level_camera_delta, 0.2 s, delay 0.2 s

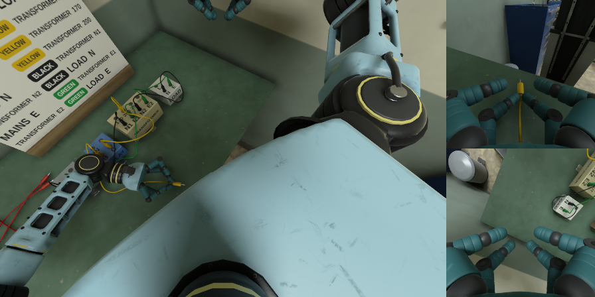R -7 268 467, 0 100 0, -100 0 5, 33, tips 19 -24 109, 19 24 109, -19 17 131, -19 -17 131. L -168 541 104, 93 34 -11, -12 0 -99, 32, tips 19 24 109, 19 -24 109, -19 -9 129, -19 9 129. Base. Head -40 68. Camera 592, 0 93 38, 100 0 0

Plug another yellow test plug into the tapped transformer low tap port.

R500500500i500500500m500500500r500500500 L497388504513551535499t500500500i500500500m499509496r498491496 B500500500
